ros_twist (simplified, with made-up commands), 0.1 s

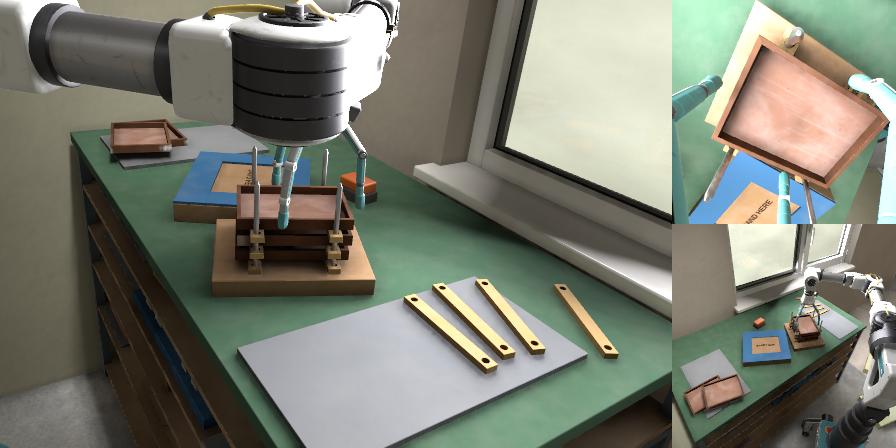R 410 -471 915, -2 2 -100, -52 85 2, 163, tips 0 -85 200, 76 45 200, -78 46 200. Base. Camera -362 -807 1290, 84 31 -44, 38 -92 8

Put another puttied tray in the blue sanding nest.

twist: {linear: {x: 0.000, y: 0.000, z: 0.000}, angular: {x: 0.00, y: 0.00, z: 0.00}}
gripper: {position: 0.161}
thumb: {thumb_x: 0.000, thumb_y: 0.000, thumb_z: 0.000}
index: {index_x: 0.000, index_y: 0.000, index_z: 0.000}
middle: {middle_x: 0.000, middle_y: 0.000, middle_z: 0.000}
cmd_vel: {linear: {x: 0.000, y: 0.000}, angular: {z: 0.00}}
